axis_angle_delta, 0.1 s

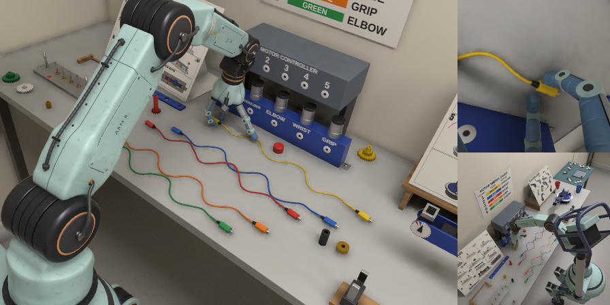R 554 99 18, -1 16 -99, -2 99 16, 90, tips 0 -118 122, 18 10 147, -18 10 147. Base. Camera -253 -500 729, 63 44 -64, 62 -78 8

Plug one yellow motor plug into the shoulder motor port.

position: -0.1 0.1 -0.2; gripper: 9.0; thumb: 0.0 0.0 0.0; index: 0.0 0.0 0.0; middle: 0.0 0.0 0.0
base: 0.0 0.0 0.0
